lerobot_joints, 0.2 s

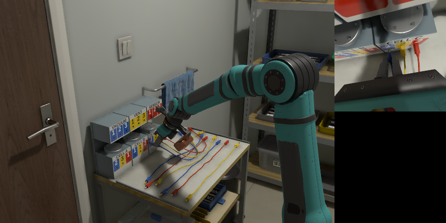R joints 3 10 112 26 31 136, 809 6 61, 50 19 -84, 36 -93 0, 12. Base. Camera -284 763 769, 74 -55 -39, -61 -79 -2
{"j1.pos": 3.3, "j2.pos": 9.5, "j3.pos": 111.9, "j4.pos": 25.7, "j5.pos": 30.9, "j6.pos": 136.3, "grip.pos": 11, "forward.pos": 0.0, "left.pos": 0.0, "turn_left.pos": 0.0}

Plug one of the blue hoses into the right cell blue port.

{"j1.pos": 3.1, "j2.pos": 10.2, "j3.pos": 111.1, "j4.pos": 25.9, "j5.pos": 30.9, "j6.pos": 136.3, "grip.pos": 0, "forward.pos": -0.1, "left.pos": 0.1, "turn_left.pos": 0.0}
